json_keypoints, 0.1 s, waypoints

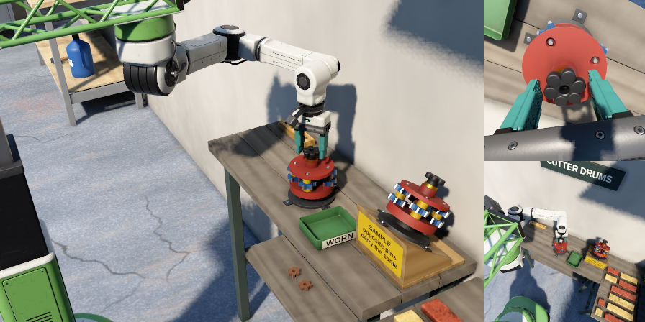R 724 -106 154, 0 0 -100, -53 85 0, 60. Base. Camera -23 -1310 990, 34 78 -52, 90 -44 -7
{"arm": {"points": [724.5, -106.6, 274.0, 745.9, -140.2, 153.9, 703.0, -72.5, 154.1]}, "base": [0.0, 0.0, 0.000]}

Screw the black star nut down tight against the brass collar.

{"arm": {"points": [724.1, -106.0, 274.1, 746.3, -121.0, 154.1, 701.6, -90.5, 154.2]}, "base": [0.4, 0.3, 0.000]}
